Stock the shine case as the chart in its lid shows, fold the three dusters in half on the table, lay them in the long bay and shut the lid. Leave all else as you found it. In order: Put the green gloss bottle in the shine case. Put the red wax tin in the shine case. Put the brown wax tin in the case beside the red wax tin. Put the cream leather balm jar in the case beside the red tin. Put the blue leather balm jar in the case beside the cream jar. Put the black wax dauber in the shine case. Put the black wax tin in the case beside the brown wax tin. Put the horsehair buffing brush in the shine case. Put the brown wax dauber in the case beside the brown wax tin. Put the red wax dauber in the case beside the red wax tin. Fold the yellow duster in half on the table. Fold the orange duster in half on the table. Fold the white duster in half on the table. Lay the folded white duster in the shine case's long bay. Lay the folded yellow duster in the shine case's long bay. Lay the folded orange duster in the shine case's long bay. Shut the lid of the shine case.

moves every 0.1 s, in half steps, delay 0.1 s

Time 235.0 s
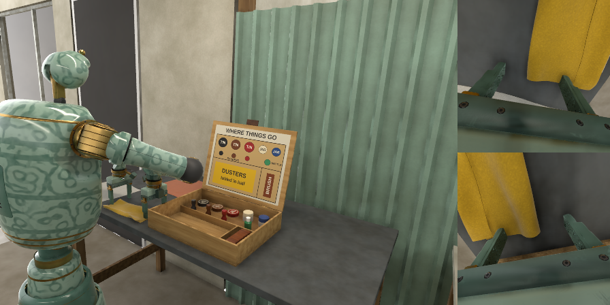C514 R420654563500600500559500581093e467584509 L372654596500600500442500419088e309580628

R499502498 L500502500
R500502500500500500496 L500502500500500500495
R502502503 L501502502
R504500505500500500491 L502500503500500500496
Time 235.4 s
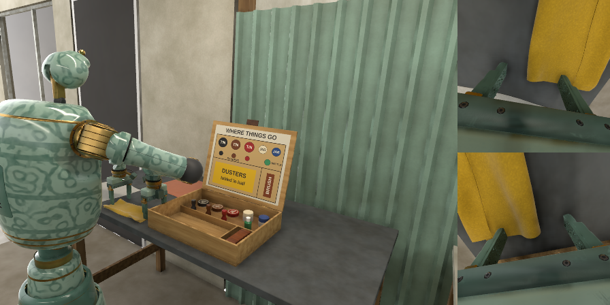C514 R420654563500600500559500581088e467585509 L372655596500600500442500419083e309580628

R502500503 L502500503
R502500503500500500496 L502500503500500500495
R502500503 L502502503
R504502505500500500495 L504502505500500500496
